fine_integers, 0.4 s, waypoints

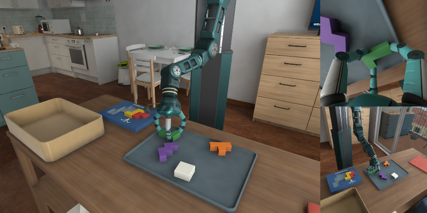R 440 -218 31, 0 0 -100, -100 4 0, 66, tips 0 -26 152, 46 26 152, -40 23 152. Base. Camera 1151 -173 475, -90 -10 -42, -10 99 -2
43970,-21771,3116,-21802,22618,13,6645,0,-2584,15248,4562,2634,15247,-3989,2303,15247,0,0,0

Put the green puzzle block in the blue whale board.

43978,-21782,4967,-21804,22618,6,5187,0,-1798,14981,3689,2149,15215,-2637,1531,14976,-2,2,0
